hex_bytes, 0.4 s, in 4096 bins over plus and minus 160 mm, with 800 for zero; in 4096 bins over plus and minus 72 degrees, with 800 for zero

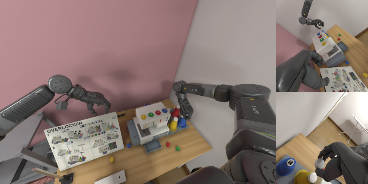R 333 560 405, -1 100 -1, 42 0 -91, 24, tips 15 25 124, 24 64 125, 6 64 125, -10 42 56, -22 41 51. L -201 400 311, -2 100 -1, -95 -2 -33, 39, tips 15 -20 125, 23 -75 126, 6 -74 125, -10 -40 66, -22 -39 60. Base. Camera 780, 0 64 77, 100 0 0

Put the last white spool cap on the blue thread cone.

B747459627F9804718E7380080080080080080080080080080080080080080080080080080080080080096F800800800800800800800800800800800800800800800800800800
